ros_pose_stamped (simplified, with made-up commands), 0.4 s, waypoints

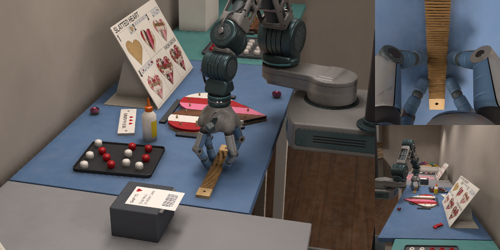R 328 280 19, 0 0 -100, 71 -70 0, 49, tips 0 -35 157, 34 0 157, 0 33 157, -35 0 157. Base. Camera 2 1707 783, 25 -87 -41, -96 -27 -1
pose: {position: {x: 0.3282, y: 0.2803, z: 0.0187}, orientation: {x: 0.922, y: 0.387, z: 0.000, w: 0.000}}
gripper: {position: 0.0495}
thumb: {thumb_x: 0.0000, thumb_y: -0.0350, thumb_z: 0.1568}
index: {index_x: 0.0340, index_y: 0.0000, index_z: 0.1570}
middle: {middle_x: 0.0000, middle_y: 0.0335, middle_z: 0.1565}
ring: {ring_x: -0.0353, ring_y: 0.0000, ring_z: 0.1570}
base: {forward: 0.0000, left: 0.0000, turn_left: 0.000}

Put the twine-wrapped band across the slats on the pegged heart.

pose: {position: {x: 0.3282, y: 0.2804, z: 0.0186}, orientation: {x: 0.924, y: 0.383, z: -0.001, w: 0.001}}
gripper: {position: 0.0263}
thumb: {thumb_x: 0.0000, thumb_y: -0.0299, thumb_z: 0.1554}
index: {index_x: 0.0250, index_y: 0.0000, index_z: 0.1548}
middle: {middle_x: 0.0000, middle_y: 0.0259, middle_z: 0.1551}
ring: {ring_x: -0.0266, ring_y: 0.0000, ring_z: 0.1549}
base: {forward: -0.0002, left: 0.0000, turn_left: 0.000}
